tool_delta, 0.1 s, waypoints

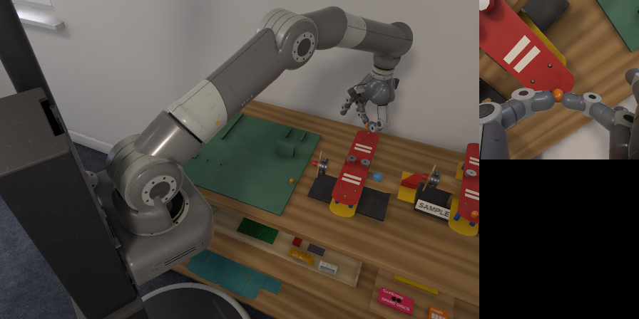R 398 690 919, -1 100 -1, -31 0 95, 7, tips 0 -18 158, 30 95 176, 0 13 160, -30 94 176. Base. Camera 1636, -1 67 74, 100 2 0

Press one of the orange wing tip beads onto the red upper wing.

R488499509500499500493t500504498i500500500m500494497r500500500
